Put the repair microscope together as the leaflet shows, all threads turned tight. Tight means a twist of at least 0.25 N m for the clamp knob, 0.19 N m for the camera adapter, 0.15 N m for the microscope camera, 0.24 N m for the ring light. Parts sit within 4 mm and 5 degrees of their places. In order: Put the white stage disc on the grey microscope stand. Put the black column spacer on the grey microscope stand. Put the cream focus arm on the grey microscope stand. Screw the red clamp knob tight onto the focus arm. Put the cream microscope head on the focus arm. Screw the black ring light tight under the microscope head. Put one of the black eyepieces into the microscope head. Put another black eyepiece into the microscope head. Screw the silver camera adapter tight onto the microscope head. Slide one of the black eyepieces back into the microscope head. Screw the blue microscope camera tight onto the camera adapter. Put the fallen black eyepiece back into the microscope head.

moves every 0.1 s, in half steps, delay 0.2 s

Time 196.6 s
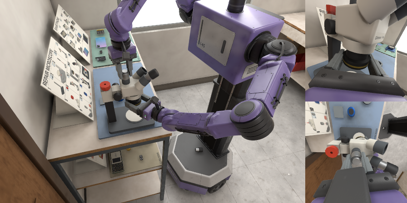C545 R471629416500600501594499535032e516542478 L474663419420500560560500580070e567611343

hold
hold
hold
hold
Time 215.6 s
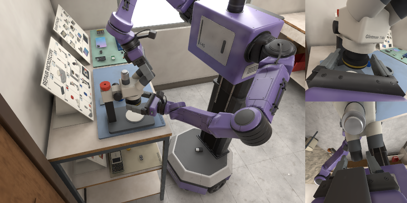C545 R495623415547588493491513599060e493552496 L474663419406500534534500594090e570620344

R424492561483456517500e477514551 L572498475
R410520582474438524500e467524570 L588498468
R401546596472424528500e465534580 L590488468497500508500
R401566600472416530500 L586474474495500520500
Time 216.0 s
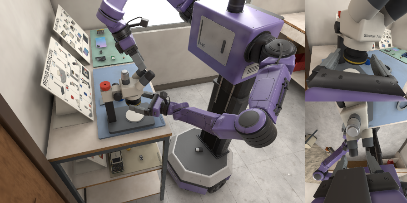C545 R485618421543590494476518595060e491553503 L481663416406501534534500594090e577618340

R407584596474412532500 L577450481492500536500
R416600585476410532500 L571428487487498551500
R427616571480408533500e466566562 L565410490484496563500
R440632558482406533500e467572548 L563400494483492569500
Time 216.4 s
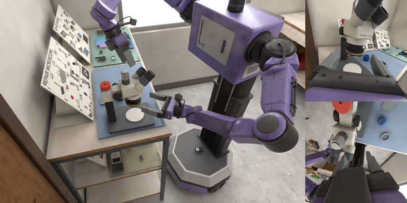C545 R472626434533594495440525576060e487558512 L492660412406494534534505594090e585618336

R449644549486404531500e467578538 L562396496483488573500
R455652541490404531500e470580528 L562396496483486575500
R459652537494406530500e473580520 L554412496486486563500
R464650536496410528500 L536442496491490543500
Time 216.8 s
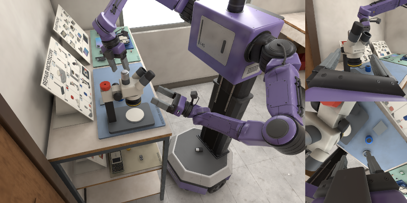C545 R460648445516599498406516529060e480571522 L503644411413463532523526594090e591619335

R470632528499426522500
R481606519499448516500 L508488501
R489574509499470510500
L502498500
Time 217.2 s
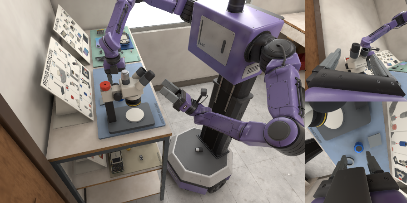C545 R455670450503600500401503483060e477582523 L509635410422445530511535593090e592621335

hold
hold
hold
hold
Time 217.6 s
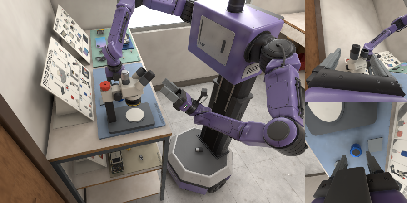C545 R454677451500600500403500474060e476584522 L509635410422445530511535593090e592621335

R500500500
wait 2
R500520500 L500500500500500500462
R500542500
R500558500e493532487
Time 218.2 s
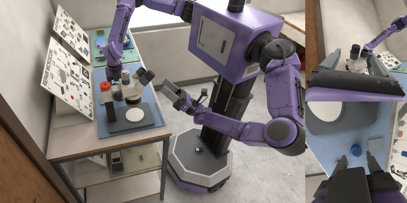C545 R454678451500600500403500475060e476584522 L509635410422445530511535593073e592621335

R500560500
R500552500
R500540502
R500526502
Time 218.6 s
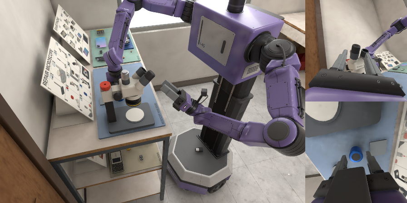C545 R454687451500600500403500474060e475589520 L509635410422445530511535593052e592621335

hold
hold
hold
hold
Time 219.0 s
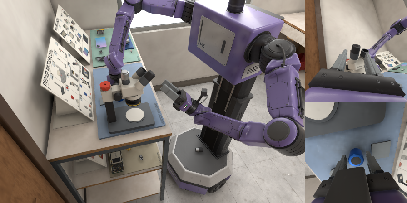C545 R454690451500600500403500475060e475590519 L509635410422445530511535593052e592621335

R502500500500500500479
hold
hold
hold
hold
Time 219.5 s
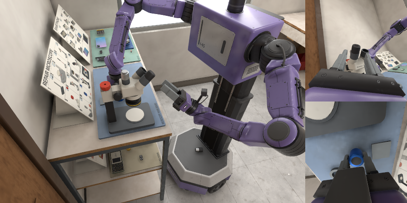C545 R454690451500600500403500475042e475590519 L509635410422445530511535593052e592621335

R500500500500500500496
R500494500 L498498502
R500470498500496500500 L483488507
R500440496500488500500 L465476514
R505402486500462500500e509464521 L453464519
R509376479500432500500e511458521 L447460520
R516356469500404500500e511458517 L449460521
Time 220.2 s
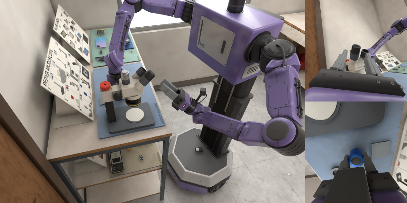C545 R454685451500600500404500471042e475587521 L506633411422444530511535593052e589621336

R519346463500386500500e511456509 L451464519
R521342459500378500500e510460501 L459470515
R519340459502374500500e511460493 L467476512
R519340459502372500500e509462485 L479486509
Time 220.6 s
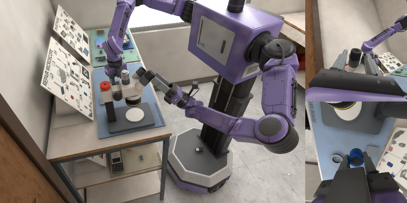C545 R456664446500600500429500430042e477581523 L498627415422444530511535593052e583619337

R519338459500370500500e509462479 L490492505
R521338457500370500500e510460473
R523342455500370500500e509464462
R528358446500372500500e507468448
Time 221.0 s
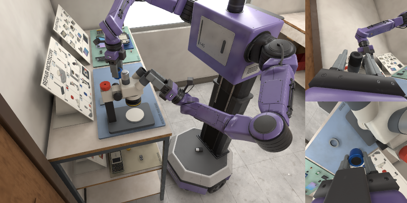C545 R459639440500600500490500401042e479575521 L495625416422444530511535593052e581619338

R535382430500372498500e505478430
R544420407500372498500e502492406
R554456389500378500500e501508392
R547492401500402500500
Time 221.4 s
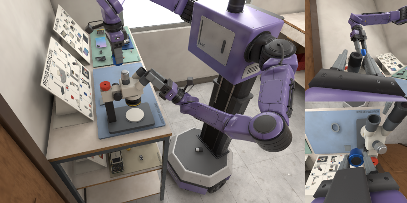C545 R462619433500600500548500412042e480571515 L495625416422445530511535593052e581619338

R535514426498434500500
R519518461498464500500
R509514485
hold
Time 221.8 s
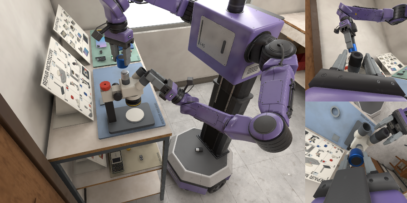C545 R470615417500600501589500454042e480573499 L495625416422444530511535593052e581619338

hold
hold
hold
hold
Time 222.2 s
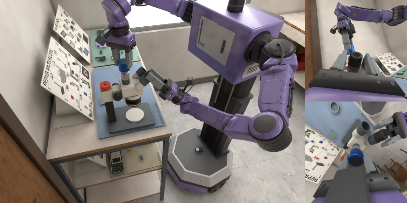C545 R471616416500600500591500458042e479574498 L495625416422445530511535593052e581619338

hold
R500506500500500500504
R500512500502500500500
R500520498
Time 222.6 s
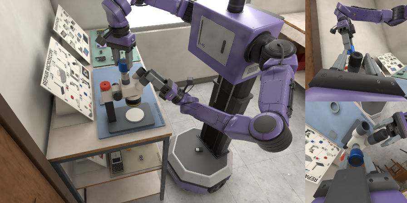C545 R471616416500600500591500458042e479574498 L495625416422445530511535593052e581619338

R500520498
R500516500
R500508500500508500500
R500502500500548500500
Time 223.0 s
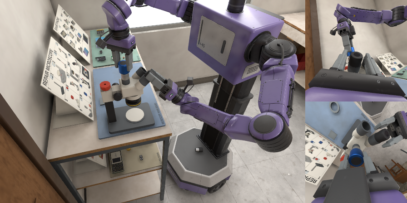C545 R471619415500600501591500458042e479575498 L495625416422445530511535593052e581619338

R500502500500594498500e510472503
R500502500500632500500
R500502500500652500500
R500502500500658500500e524448502
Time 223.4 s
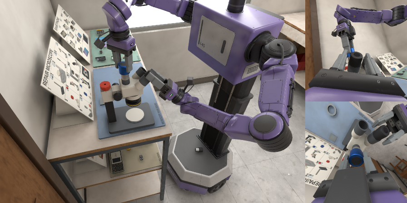C545 R471620415501600501576500435042e480572498 L495625416422445530511535593052e581619338

R500502500500662500500
R500502500500662500500
R500502500500662500500e532450496
R500502500500662500500
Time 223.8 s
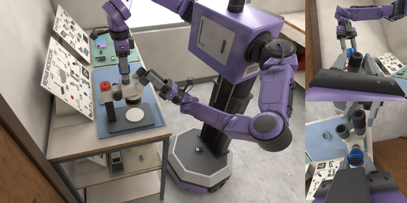C545 R471620416501600500502500400042e485563498 L495625416422445530511535593052e581619338

R500502500500662500500
R500502500500662500500e541450487
R500502500500662500500
R500502498500660500500
